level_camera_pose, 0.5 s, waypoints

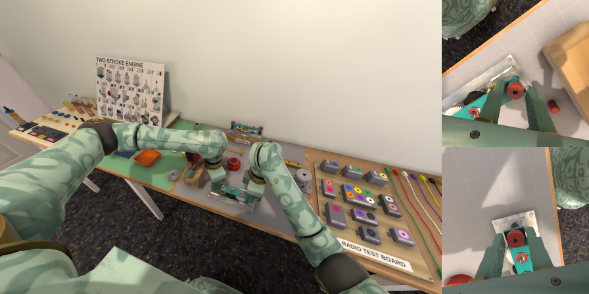R 116 503 255, -2 100 -1, -37 -2 -93, 30. L -26 498 306, -1 100 0, -39 -1 92, 30. Base. Head 20 45. Camera 560, 0 71 71, 100 0 0
R529626314498600499463498407030 L493625327499600500461499592030 B500500500 E500500

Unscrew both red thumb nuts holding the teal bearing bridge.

R529626314499600499453498412000 L493625327500600500472500596000
